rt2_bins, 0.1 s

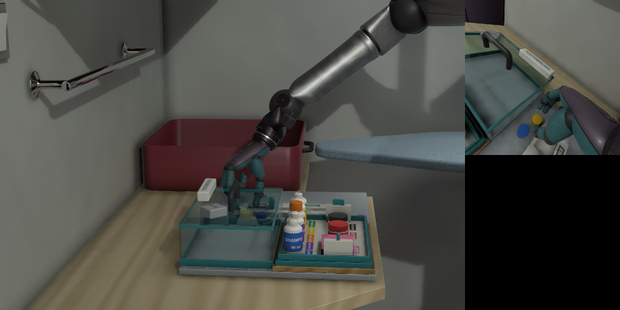R 624 79 53, -15 19 -97, 78 63 0, 31, tips 15 24 124, 24 70 126, 6 70 125, -10 40 66, -21 40 59. Base. Camera -86 1557 541, 44 -87 -23, -90 -44 -2

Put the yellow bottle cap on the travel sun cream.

0 128 128 128 128 128 128 171 128 128 128 128 128 128 128 128 128 128 128 128 128 128 128 128 128 128
